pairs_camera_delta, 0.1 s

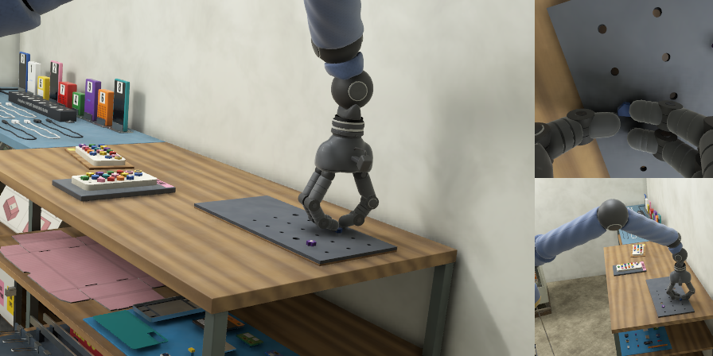R 132 92 1505, -9 97 23, -94 0 -34, 7, tips 0 -15 159, 15 15 160, -15 15 160. Base. Camera 429, 9 -97 -22

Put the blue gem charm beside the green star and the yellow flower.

position x=+0 y=+0 z=+0 grip=-7 thumb thumb_x=+0 thumb_y=+3 thumb_z=+0 index index_x=+0 index_y=-5 index_z=+0 middle middle_x=+0 middle_y=-5 middle_z=+0 | base forward=+0 left=+0 turn_left=+0.0
